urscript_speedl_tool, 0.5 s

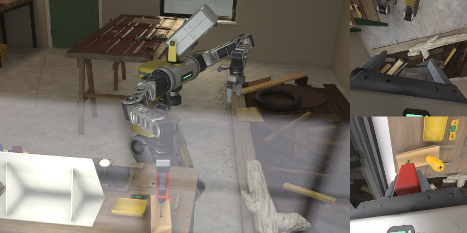R -19 813 1309, 0 100 0, -7 0 100, 42. L 322 763 2065, 0 100 0, 50 0 86, 110. Base. Camera 1027, 1 39 92, 100 -3 0

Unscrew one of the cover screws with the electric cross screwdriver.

speedl(in_tool([-0.065, 0.073, -0.116, 0.00, 0.00, 0.00]), a=5) # right
rq_move(182) # right
speedl(in_tool([0.000, 0.000, 0.000, 0.00, 0.00, 0.00]), a=5) # left
rq_move(0) # left
set_base([0.000, 0.000, 0.000])
